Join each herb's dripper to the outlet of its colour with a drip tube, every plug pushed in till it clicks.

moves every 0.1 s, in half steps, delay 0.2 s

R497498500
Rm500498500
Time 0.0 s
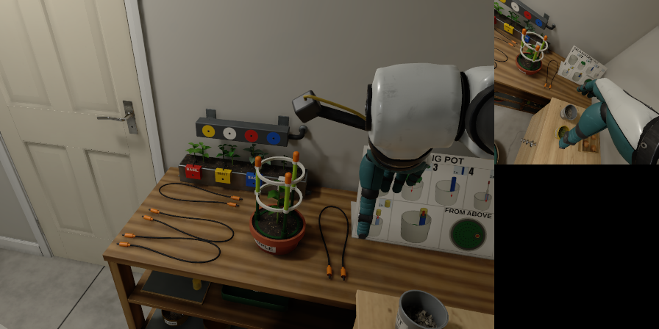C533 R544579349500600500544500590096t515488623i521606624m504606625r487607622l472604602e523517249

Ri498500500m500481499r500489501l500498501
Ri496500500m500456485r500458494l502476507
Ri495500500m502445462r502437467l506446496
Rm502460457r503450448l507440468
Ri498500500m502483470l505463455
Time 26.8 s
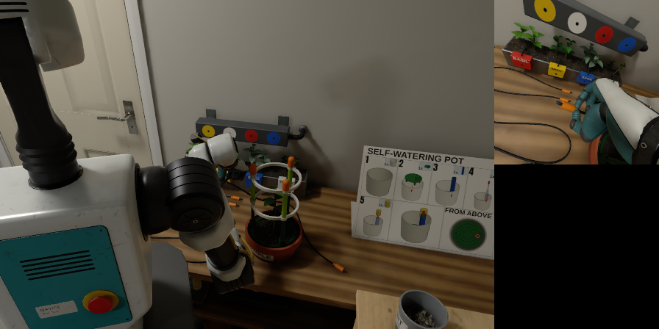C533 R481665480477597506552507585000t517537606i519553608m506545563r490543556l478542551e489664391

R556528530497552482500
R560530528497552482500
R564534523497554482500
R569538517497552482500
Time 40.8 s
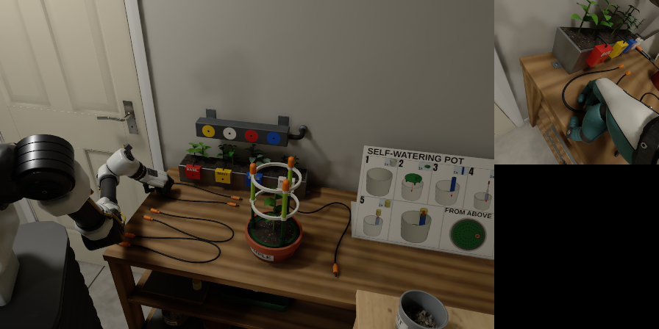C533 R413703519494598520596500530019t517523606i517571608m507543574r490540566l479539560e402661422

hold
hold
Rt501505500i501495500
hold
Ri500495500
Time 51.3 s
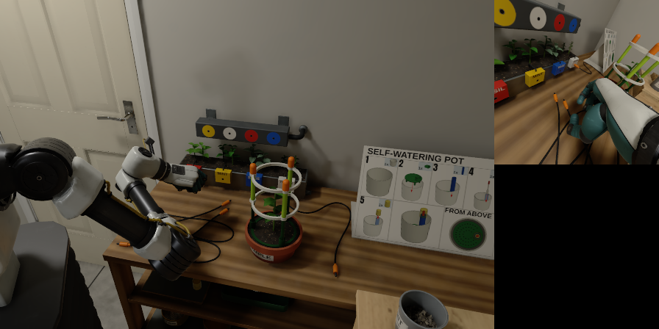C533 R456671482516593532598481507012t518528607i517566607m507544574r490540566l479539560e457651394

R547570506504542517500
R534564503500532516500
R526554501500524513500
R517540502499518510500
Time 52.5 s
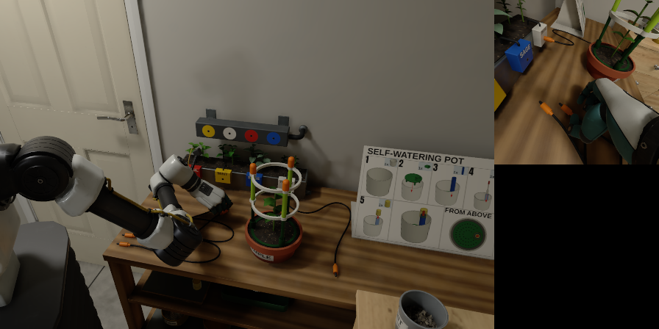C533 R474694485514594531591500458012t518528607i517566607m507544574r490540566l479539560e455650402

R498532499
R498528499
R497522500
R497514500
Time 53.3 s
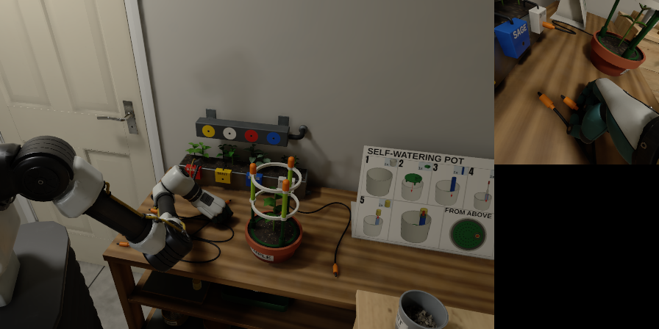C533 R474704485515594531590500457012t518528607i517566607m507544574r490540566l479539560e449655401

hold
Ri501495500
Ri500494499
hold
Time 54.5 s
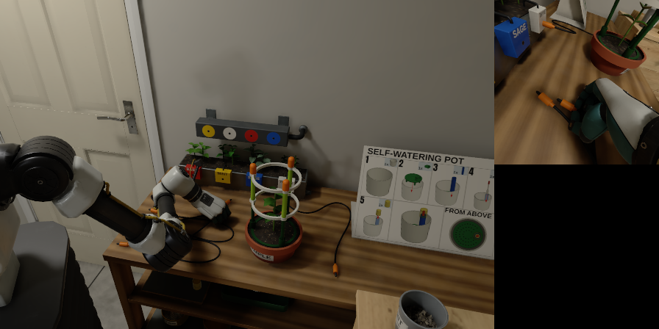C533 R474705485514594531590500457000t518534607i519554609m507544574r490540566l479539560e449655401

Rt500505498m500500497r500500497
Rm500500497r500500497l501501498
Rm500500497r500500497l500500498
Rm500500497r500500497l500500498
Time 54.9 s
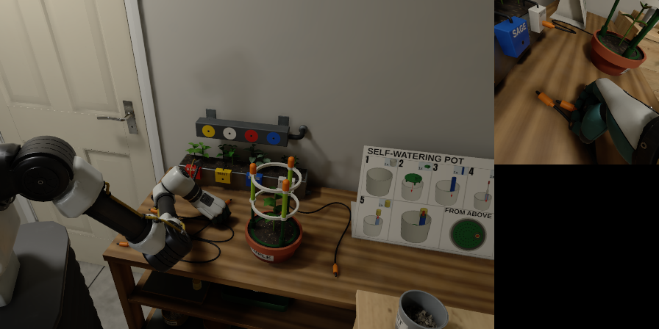C533 R474705485514594531590500457000t518535606i519553608m507544571r490540563l479539557e449655401

Rm500500497r500500497l500500498
hold
R498498499m500500497r500501498l500501498
R500498497
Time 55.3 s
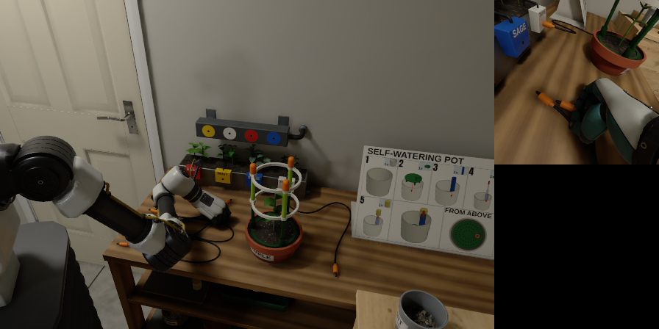C533 R474705485515594531590500457000t518535606i519553608m507544566r490540559l479540554e449655401

hold
Rt500504499m500501500r499501499l500501499
Rt500503499i500497499r499501500l500501500
Rm500500502l500500501
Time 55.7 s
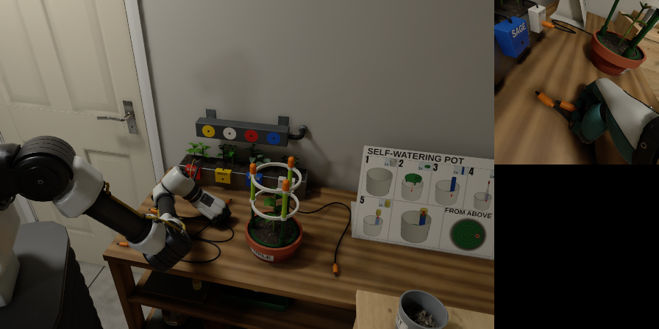C533 R474705485515594531590500457000t518535606i519553608m507544564r490541558l479541552e449654401

R498490499t500506498i501494497
R498474499t501509496i502492495m499500500r500501500
R502454504498498499500t500506498i501494497m500501498r500501499l500501499
R509436511494496495500
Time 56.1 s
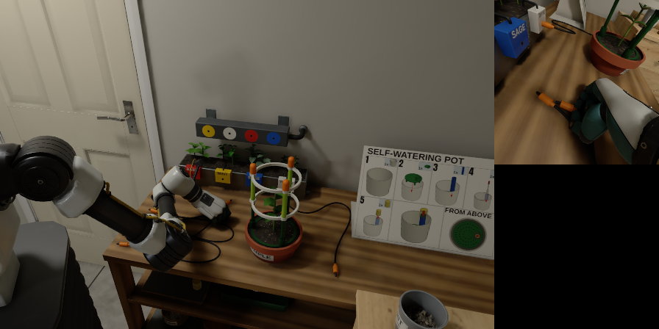C533 R474704485514594531590500457000t518535606i519553608m507544566r490542558l478541553e450654401

R517422517491492489500r500501498l500501498
R526408522488488487500m500500499
R536406526487486484500
R549404532484484479500
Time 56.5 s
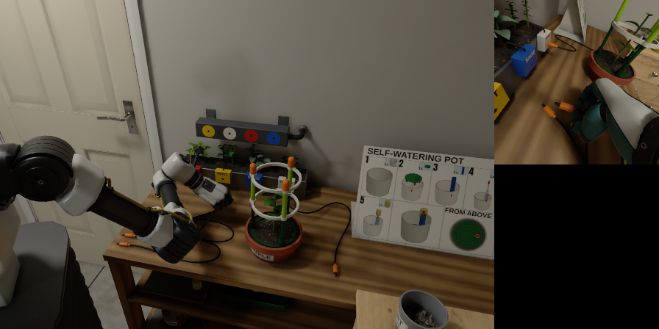C533 R477690487518595527592494461000t517535607i519553608m507545564r490543556l478542551e455650404

R563438528482484472500
R575488520482488466500
R569536509485494469500t501508497i502493496
R547566501490496478500t501509496i502492495
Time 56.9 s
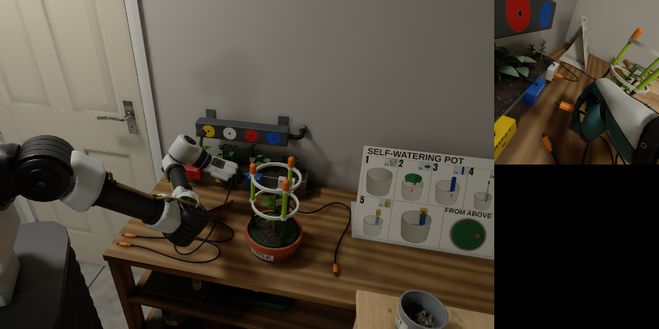C533 R490675493531593518593474473000t517535607i519553608m507545563r490543556l478542551e460643411

R525570495495496488500t501510495i501491494
R514564493500496494500t501511494i499489493
R505542494501496498500t501512494i498489493
R500518497t501512493i499488492
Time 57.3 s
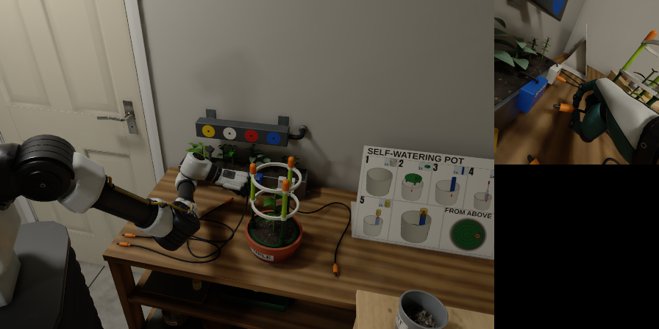C533 R500688493543589512589460479000t518536606i523552608m507545563r490543556l478542551e453648412

R498502499
hold
hold
R500496506501502498500
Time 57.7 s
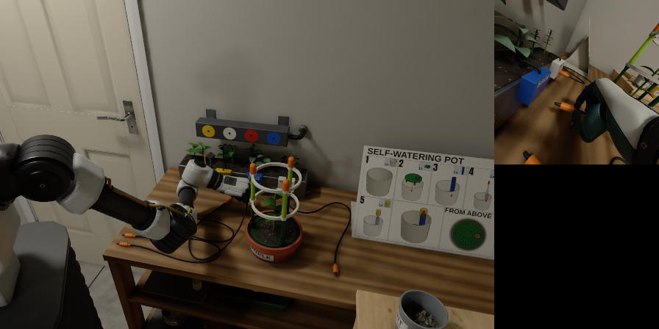C533 R500692493543589513589460480000t517537606i519552608m507545563r490543556l478542551e451650412

R505494512501504498500
R506494518503506500500
R506494518503508500500
R506492518
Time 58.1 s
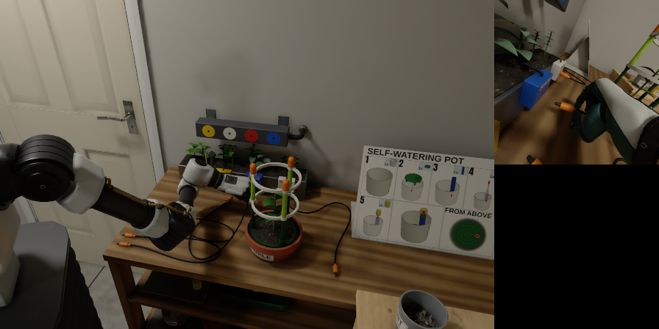C533 R501692495544589513589459478000t517537606i519552608m507545563r490543556l478542551e449650414

R505492515501504498500
R504494511500504500500
R502494510502504501500
R501494508
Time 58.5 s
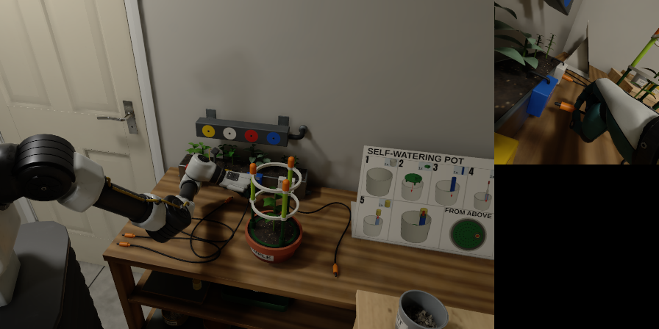C533 R503691499545589512587459473000t517537606i519552608m507545563r490543556l478542551e446649419

R501496508501502498500
R500496506
R500496506
R500496506
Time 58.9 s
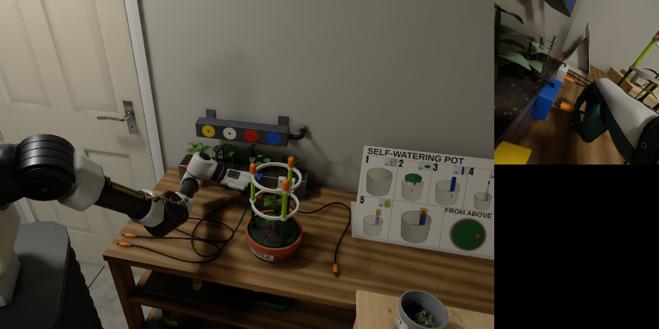C533 R504691501545589512587460471000t517537606i519552608m507545563r490543556l478542551e444648423

R498496506
R495496509
R494496510
hold
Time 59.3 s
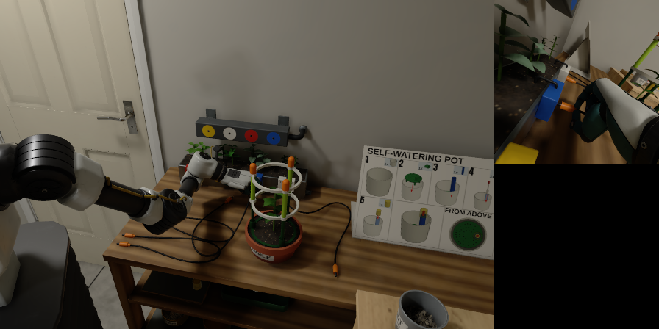C533 R504691502545589512587460471000t517537606i519552608m507545563r490543556l478542551e443648425

hold
hold
R498496511t503517490i503483488
R497494516t504519488i504482486
R496492520
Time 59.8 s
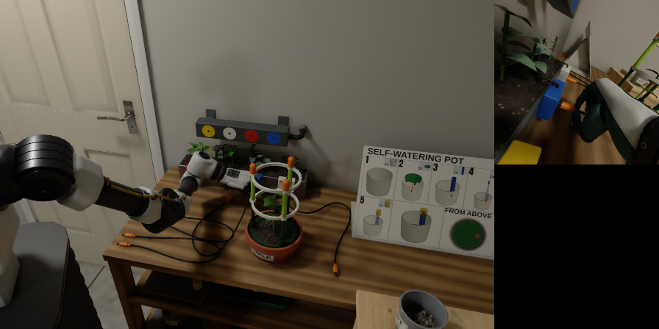C533 R503691503545588512587459471000t516537606i519552608m507545563r490543556l478542551e442648426

R494492519
R494492519t504519488
hold
hold
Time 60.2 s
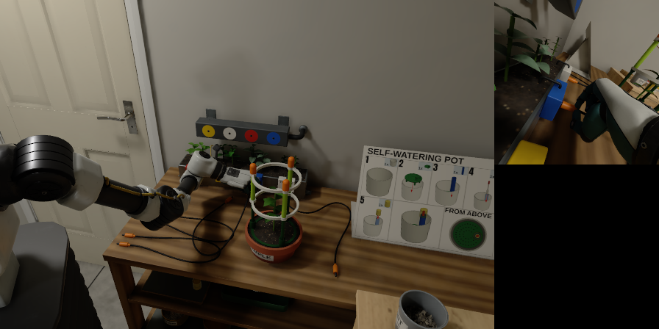C533 R503691504545589511587459471000t516537606i519552608m507545563r490543556l478542551e440647428

R500494518
R502492523
R499490526
R497490529
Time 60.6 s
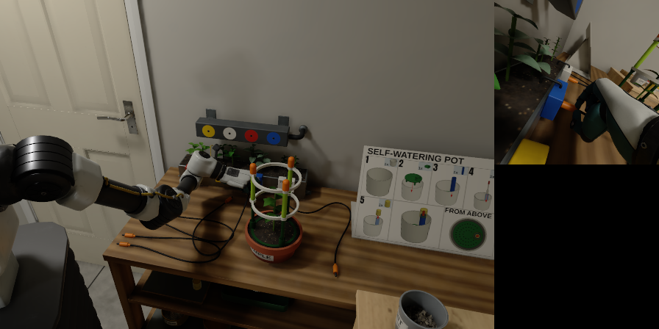C533 R503691504545589511587459471000t516537606i519552608m507545563r490543556l478542551e439647429

hold
hold
R498494511
R497496503
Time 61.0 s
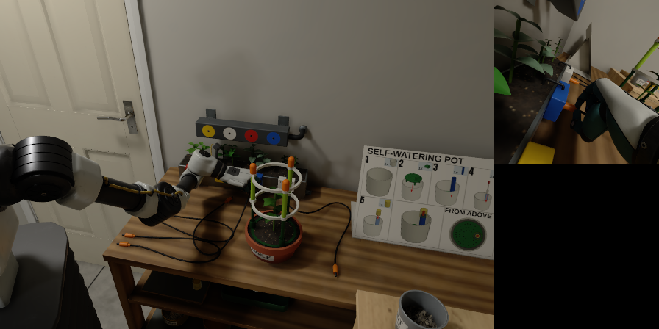C533 R503691505545588511587459471000t516537606i519553608m507545563r490543556l478542551e438646431

R498496496
R498496493
R497498492
R498498490
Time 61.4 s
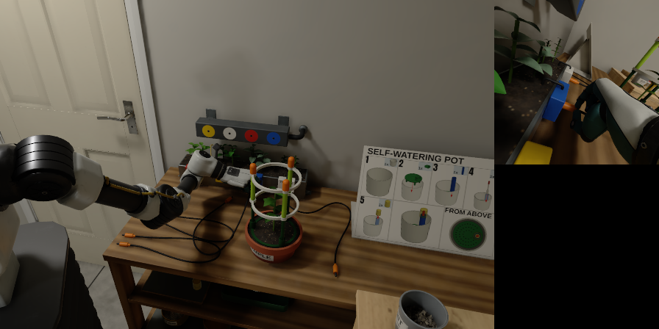C533 R503691505545588512587460472000t516537606i519553608m507545563r490543556l478542551e440647429

hold
hold
R500498497
R499498502
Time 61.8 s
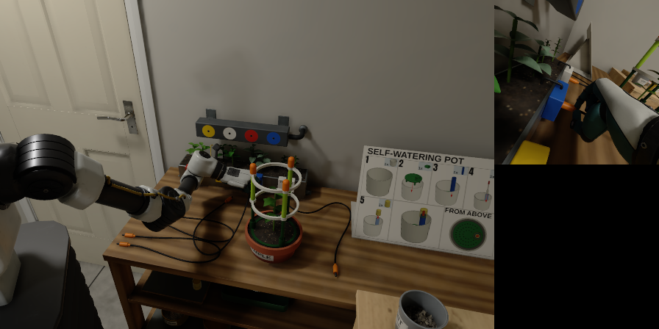C533 R503691505545588512587460472000t516537606i519552608m507545563r490543556l478542551e441647427

Rt503513492i502489491m500500502r500499502l501499502
Rt502501499i500502497m500500504r500499504l500499503
Rt501492501i498512499m500499506r500498508l501498507
Rt501490502i498513500m500498508r500499505l500499504
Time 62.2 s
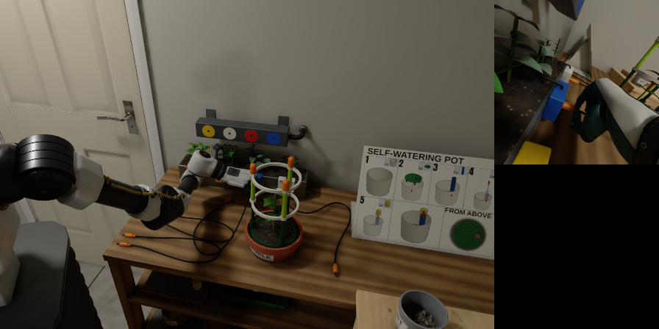C533 R503691505545588512587460471000t516537606i519552608m507545563r490543556l478542551e440647428

Rt501490502i498511501m499499507
Rt500496500i499504501r500500502l500500502
Rt500500499
Ri500499500m500500501r500500502
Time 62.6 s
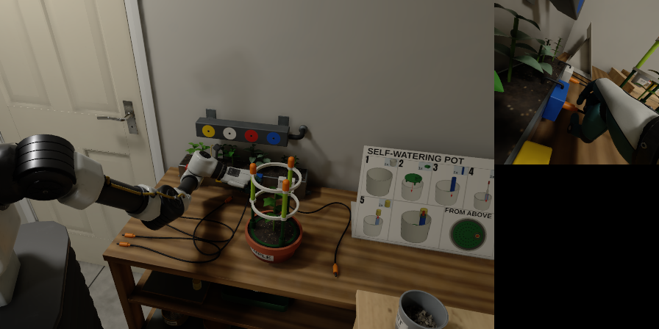C533 R503691505545588512587460472011t517528607i518566607m506543572r490541563l478540557e440647428

Rr500500502
Rl501499501
Rr500499501
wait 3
R498494496
hold
hold
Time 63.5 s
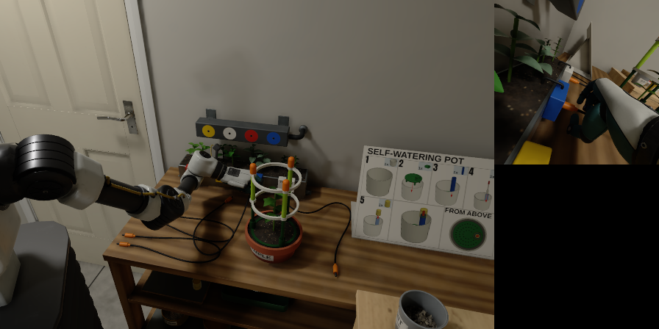C533 R503691505545588512587460472011t518528606i517566608m506543574r490540566l479539559e440647428

hold
R496482489
R493466478
R484450476507502501500
R471440478516506503500
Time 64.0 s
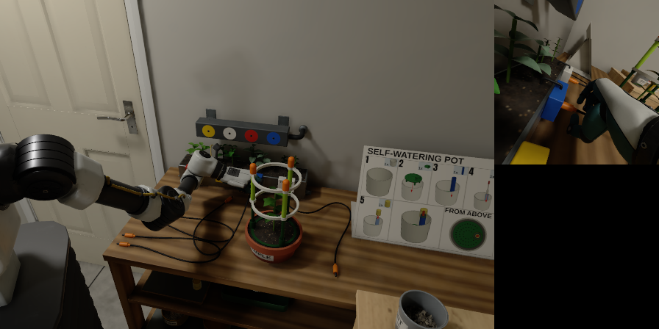C533 R503690504545589512587460471011t518528606i517566608m506543574r490540566l479539559e442647427

R449442488526518509500
R432454497533528520500
R420486505532534527500
R418518506528536532500
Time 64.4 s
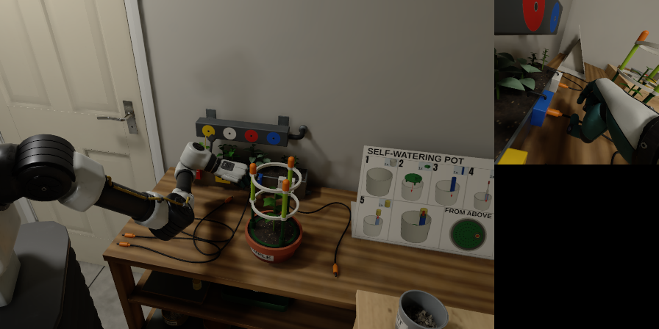C533 R497679500543588519586466462011t518528606i517566608m506543574r490540566l479539559e448648420

R437548506517530530500
R459564502506522524500
R474562499498514517500
R486548498497508513500
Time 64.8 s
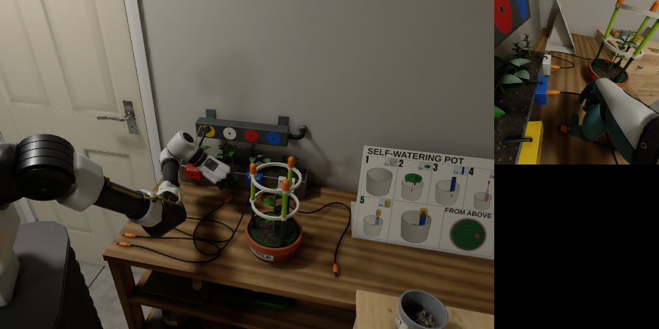C533 R481682502531591528578493438011t517528606i517566608m506543574r490540566l479539559e441649424

R493524499499504507500
hold
R497496497
R498496499500500500500
